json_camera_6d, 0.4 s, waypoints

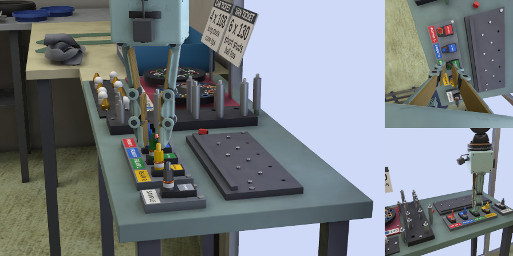R -69 8 1122, 0 96 29, 99 4 -15, 23. Camera 1208, 0 -96 -29
{"arm": {"position": [-0.069, 0.008, 1.122], "rotation": [0.151, -0.288, 0.946, 0.988, 0.040, -0.146], "gripper": 0.023}}

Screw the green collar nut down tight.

{"arm": {"position": [-0.069, 0.008, 1.122], "rotation": [-0.369, -0.270, 0.890, 0.930, -0.113, 0.351], "gripper": 0.023}}
